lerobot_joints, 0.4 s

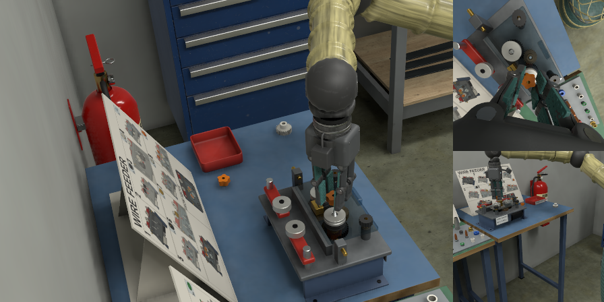R joints 117 34 79 85 -68 -96 -153, 804 -132 165, 0 0 -100, -40 91 0, 23. Torso joints 443. Camera 1400 611 1009, -37 -70 -61, -84 53 -11
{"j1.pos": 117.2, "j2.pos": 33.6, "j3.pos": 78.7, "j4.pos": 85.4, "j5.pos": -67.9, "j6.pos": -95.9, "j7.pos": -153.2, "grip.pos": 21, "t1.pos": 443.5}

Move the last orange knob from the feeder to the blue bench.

{"j1.pos": 121.3, "j2.pos": 43.6, "j3.pos": 76.6, "j4.pos": 93.9, "j5.pos": -67.2, "j6.pos": -97.3, "j7.pos": -135.4, "grip.pos": 0, "t1.pos": 443.7}
